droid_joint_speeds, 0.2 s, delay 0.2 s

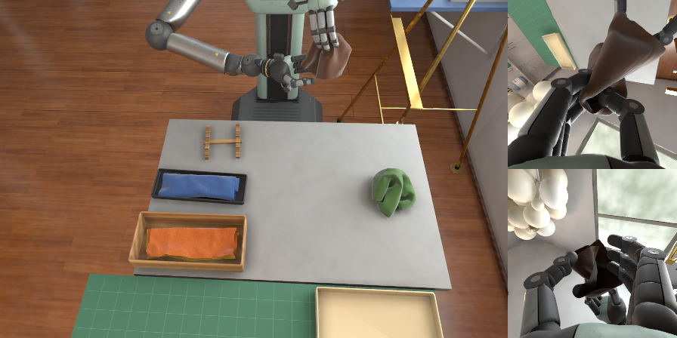R joints 72 37 -97 113 29 -6 -23, 563 116 1048, 44 86 26, -89 46 0, 43, tips 0 -31 145, 23 30 147, 0 30 147, -23 30 147. L joints 154 18 -119 101 -77 19 144, 586 139 1182, 59 18 -79, -78 37 -50, 0, tips 0 8 144, 23 7 143, 0 -9 150, -23 3 144. Torso joints 607. Base. Camera 1445 10 1870, -54 -6 -84, -6 100 -4

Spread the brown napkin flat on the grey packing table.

[0.00, 0.00, 0.00, 0.00, 0.00, 0.00, 0.00, 0.71, 0.000, 0.023, 0.000, 0.000, -0.024, 0.000, 0.000, -0.023, 0.000, 0.000, -0.019, 0.000, 0.00, 0.00, 0.00, 0.00, 0.00, 0.00, 0.00, 1.00, 0.000, 0.000, 0.000, 0.000, 0.000, 0.000, 0.000, 0.000, 0.000, 0.000, 0.000, 0.000, 0.000, 0.000, 0.000, 0.00]
